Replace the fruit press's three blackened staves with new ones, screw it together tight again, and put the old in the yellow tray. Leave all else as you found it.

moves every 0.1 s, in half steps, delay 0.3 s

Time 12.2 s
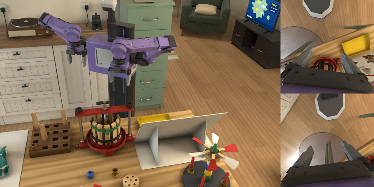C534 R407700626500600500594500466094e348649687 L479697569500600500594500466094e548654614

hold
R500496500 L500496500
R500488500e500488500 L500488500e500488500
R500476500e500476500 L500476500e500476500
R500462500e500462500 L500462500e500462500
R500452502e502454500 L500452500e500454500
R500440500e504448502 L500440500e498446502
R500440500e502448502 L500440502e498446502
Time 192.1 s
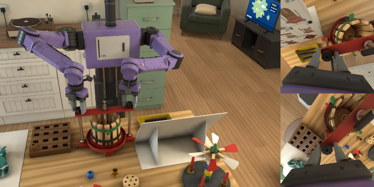C534 R433697500500600500598500479042e368628551 L494697514500600500400500502043e553656572

R500500500500368500500 L500500500500366500500
R500500500500368500500 L500498500500368500500e502460504
R500500500500366500500 L500498500500368500500e500460504
R500500500500368500500 L500500502500368500500
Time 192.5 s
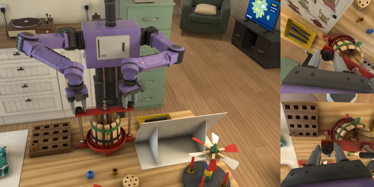C534 R433697500500600500586500551042e366632550 L494697514500600500425500434043e554650572

R500500500500368500500e494530495 L500500500500368500500e496464504
R500500500500368500500 L500500500500368500500
R500500502500366500500 L500500500500366500500e493462505
R502500500500366500500 L500498500500366500500
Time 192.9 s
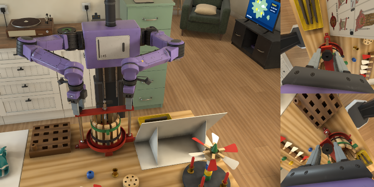C534 R433697500500600500509500600042e365638549 L494697514500600500510500400043e554641573

R502500502498366500500e496530498 L500498502500368500500e489460507
R500500500498368500500 L500498502500368500500
R500500502500368500500 L500500502500368500500e487464507
R500498500500368500500e498530498 L500500500500368500500
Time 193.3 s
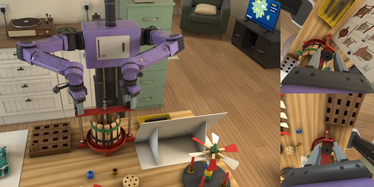C534 R433697500500600501431499572042e365643549 L494697514500600500581500441043e552633574

R500500500500366500500 L500500500500368500500
R500502500500368500500 L502500500500366500500e477458510
R500500500500368500500 L502498500500366500500
R500500500500368500500 L500500500500368500500e475462512
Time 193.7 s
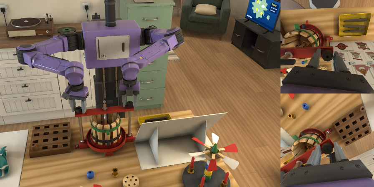C534 R433697501500600500400500496042e365648548 L494697514500600500598500521043e549626576

R500498500500366500500 L500498500498368500500
R500500500500384500500e502526498 L500500500498386500500e473466509
R500500500500428500500 L500500500500428500500
R500500500500470500500
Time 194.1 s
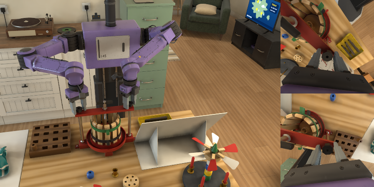C534 R433697501500600500429500430042e365652548 L494697514500600500557500582043e545620577

R502500500 L500500500500494500500
hold
hold
hold
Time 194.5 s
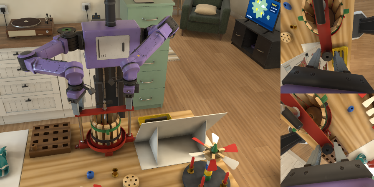C534 R433697500500600500474500403042e365655548 L494697514500600500508500600043e541615578

R500500500500500500460 L500500500500500500460
R500500500500500500460 L500500500500500500460
R500500500500500500460 L500500500500500502469
hold
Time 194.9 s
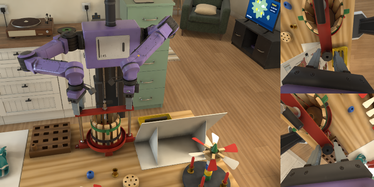C534 R433697501500600500474500403041e365655548 L494697514500600500508500600031e541615578

R500500502500504500500 L500500500500504500500
R500500502500538500500 L500500500500538500500
R500500502500584500500 L500500500500584500500e525528492
R500500502500618500500 L500500500500618500500
R500500502500632500500e498478502 L500500500500632500500e533546487
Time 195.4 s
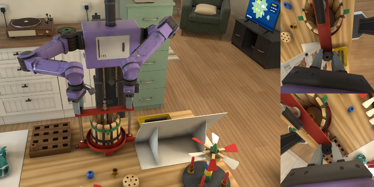C534 R433697500500600500472500404030e365654548 L494697514500600500510500600031e542616578

R500500502500634500500 L500500500500634500500
R502500502500634500500 L500500498500634500500e527546489
R502500502500634500500 L500500498500632500500
R502500502500634500500e500476502 L500500498500632500500e521546490
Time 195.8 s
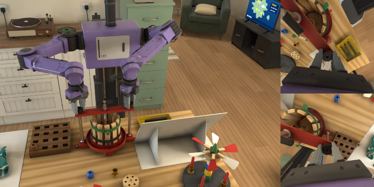C534 R433697500500600500416500446030e365650548 L494697514500600500573500568031e547623577

R502500502500636500500 L500500498500634500500
R502500502500636500500 L500500498500634500500e515546491
R502500502500634500500 L498500498500634500500
R502500502500634500500e502476502 L498500498500632500500e507548491
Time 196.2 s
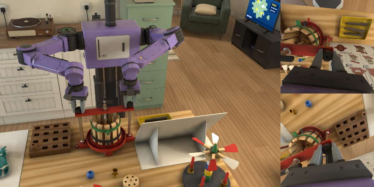C534 R433697500500600500404500526030e365645549 L494697514500600500600500491031e551631575

R502500502500634500500 L498500500500634500500
R502500502500634500500e504478502 L498500500500634500500e505546492
R502500502500634500500 L498500500500634500500
R502500502500634500500 L498500500500632500500e503548494
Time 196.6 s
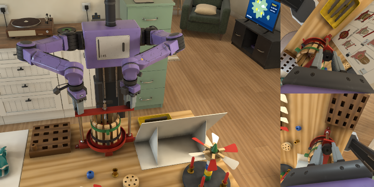C534 R433697500500600500447500585030e365641549 L494697514500600500567500426031e553636574

R502500500500634500500e508470503 L498500500500632500500
R502500500500634500500 L498500500500634500500
R502500500500634500500e508476503 L498500500500634500500e496540496
R502500500500634500500 L498500500500634500500
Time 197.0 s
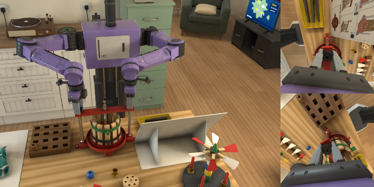C534 R433697501500600500528500596030e365637550 L494697514500600500489500401031e554644573

R502500500500634500500 L498500502500632500500e494542497
R502500500500632500500 L498500502500634500500
R502500500500632500500e511470507 L498500502500634500500e488544499
R502500500500632500500 L498500502500634500500
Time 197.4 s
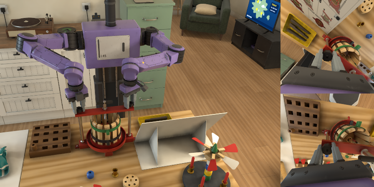C534 R433697501500600500591500542030e366632551 L494697514500600500418500442031e554652572

R500500500500634500500e513470507 L500500502500632500500e486544499
R500500500500632500500 L500500502500630500500
R500500500500596500500 L500500500500596500500
R500500500500550500500 L500500500500550500500
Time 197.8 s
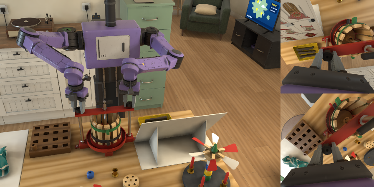C534 R433697501500600500587500451030e370624552 L494697514500600500406500533031e552661572

hold
hold
hold
R500500500500500500512 L500500500500500500512
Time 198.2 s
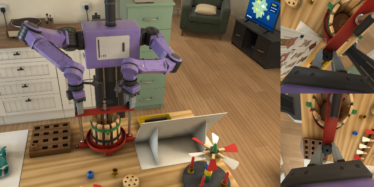C534 R433697501500600500550500414030e371620553 L494697514500600500435500576031e551664572

hold
hold
hold
R500500500500482500500e494510497 L500500502500482500500e500502500
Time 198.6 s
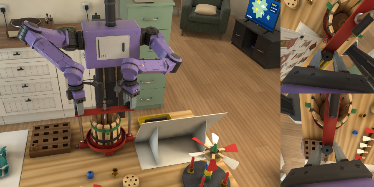C534 R433697500500600500549500413042e372620553 L494697514500600500435500576043e551664572

R500500500500438500500 L500500502500440500500
R500500500500396500500e483534492 L500500500500398500500e510472501
R500498500500374500500 L500498500500374500500
R500500502500368500500e483538492 L500500500500368500500e512460501
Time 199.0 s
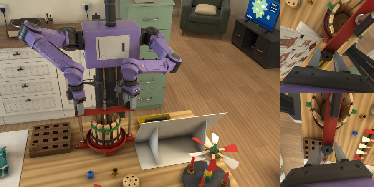C534 R433697501500600500555500417042e371620553 L494697514500600500431500572043e551664572

R500500500500368500500 L502498500500366500500e510460501
R500500500500366500500 L502500500500366500500
R500500500500366500500e491532493 L500498500500366500500e506460503
R500500500500366500500 L500500500500368500500
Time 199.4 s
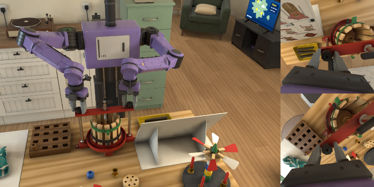C534 R433697501500600500600500490042e368628551 L494697514500600500400500492043e553657572

R500500502500368500500e493532493 L500500502500368500500e502464502
R500500500500368500500 L500500502500368500500
R500500500500368500500e494532495 L500498500500368500500e502462504
R500500500500368500500 L500498500500366500500
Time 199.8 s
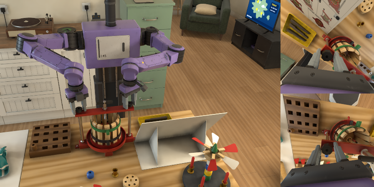C534 R433697501500600500580500560042e366632550 L494697514500600500432500427043e554651572

R500500500500368500500 L500500500500366500500e496462504
R500500500500366500500e496530496 L500500500500366500500
R500500502500366500500 L500500500500368500500
R500500502500366500500 L500498500500368500500e491458507
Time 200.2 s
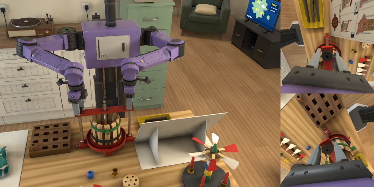C534 R433697501500600501509499600042e365638550 L494697514500600500510500400043e554643573

R502500500500368500500 L500498500500368502500
R500500500500368500500e498528498 L500498502500368502500e489460507
R500500500500368498500 L500500500500368500500
R500500500500368498500 L500500500500368500500e483462506
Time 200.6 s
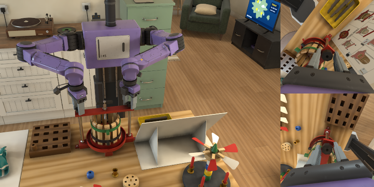C534 R433697501499600500424499564042e365643549 L494697514500600500587500450043e552634574

R500500500498368500500 L500500500500366500500
R500500500498366500500e500528498 L500500502500366500500e481464508
R500500500500366500500 L502498500500368500500
R500500500500366500500 L500498500500368500500
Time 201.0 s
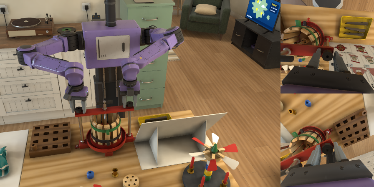C534 R433697500500600500401500486042e365648548 L494697514500600500595500532043e549626576

R500500500500368500500e502528498 L500498500500368500500e469458511
R500500502500386500500 L500500500500384500500
R500500502500428500500 L500500502500428500500
hold
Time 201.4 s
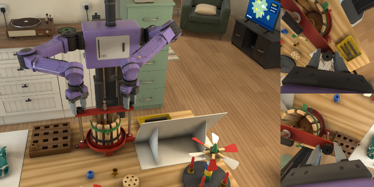C534 R433697500500600500445500416042e365653548 L494697514500600500539500592043e543618578

hold
hold
L500500500
R500500500500500500460 L500500500500500500460
